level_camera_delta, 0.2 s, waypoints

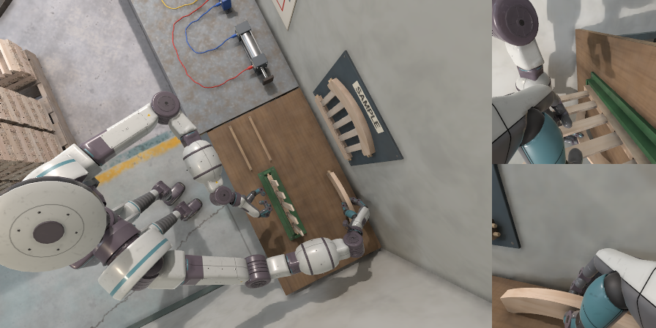R 523 1317 -120, -21 87 46, 91 0 41, 17, tips 22 38 152, 30 75 154, 6 76 154. L 108 1239 -94, 79 46 39, -44 -2 90, 24, tips 24 -28 133, 25 -89 135, 9 -54 93. Base. Camera 1407, 0 100 6, 100 0 0

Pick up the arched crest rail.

R498488499500500500485t502520494i500488496m500494497 L455485493500500500500t500500500i500500500m500500499 B500500500
